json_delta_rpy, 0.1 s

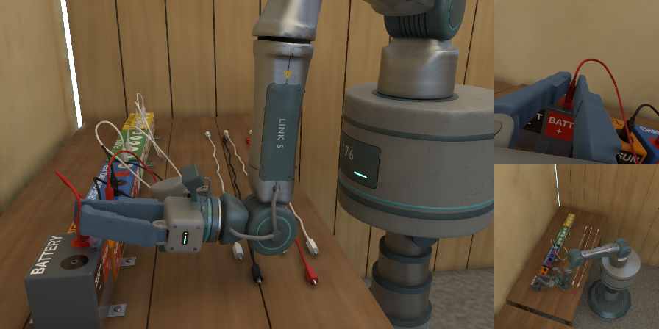R 703 211 912, 98 -10 18, -9 -100 -2, 11. Base. Camera 670 762 1160, -31 -89 -34, -95 33 0

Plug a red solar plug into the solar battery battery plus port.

{"arm": {"position": {"x": 0.1, "y": -0.2, "z": -1.9}, "grip": 0.00}}
